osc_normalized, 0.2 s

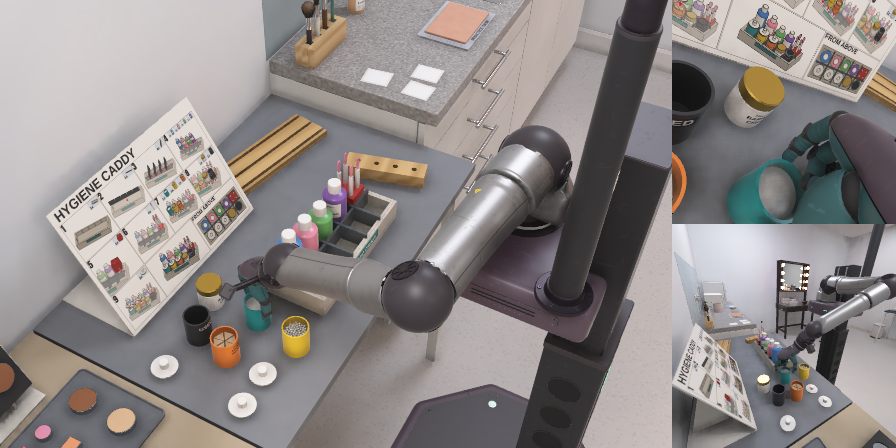R 494 210 62, -1 0 -100, 86 -50 0, 42, tips 15 8 124, 15 86 126, 6 44 74, -10 40 66, -21 39 60. Base. Camera -170 1067 1357, 35 -61 -71, -87 -49 0

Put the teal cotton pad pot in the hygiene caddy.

[0.000, 0.000, 0.000, 0.000, 0.000, 0.000, 0.29, 0.000, 0.029, 0.002, 0.000, -0.036, 0.002, 0.000, 0.000, 0.000, 0.000, 0.000, 0.000, 0.000, 0.000, 0.000, 0.000, 0.000, 0.000]
